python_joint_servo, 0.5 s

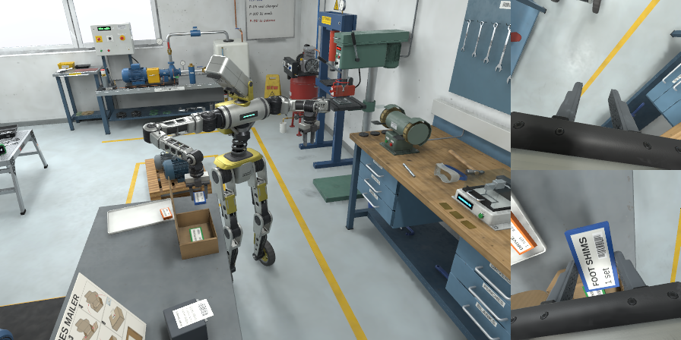R joints 73 96 -86 118 86 -79 45, 306 -430 117, -1 0 -100, 38 93 0, 55. L joints 77 65 -63 129 96 -105 63, 330 245 227, 0 0 -100, 1 100 0, 40. Torso joints 487. Base. Camera 1679 -1029 1007, -74 50 -46, 57 82 -3
right.servo_j([1.277, 1.676, -1.494, 2.063, 1.499, -1.373, 0.784])
right.gripper.move(0.055)
left.servo_j([1.345, 1.138, -1.099, 2.260, 1.668, -1.836, 1.107])
left.gripper.move(0.040)
torso.move(0.487)
base.move(0.000, 0.000, 0.000)

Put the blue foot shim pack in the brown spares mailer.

right.servo_j([1.291, 1.387, -1.422, 1.510, 1.528, -1.446, 0.480])
right.gripper.move(0.047)
left.servo_j([1.345, 1.139, -1.099, 2.259, 1.668, -1.835, 1.106])
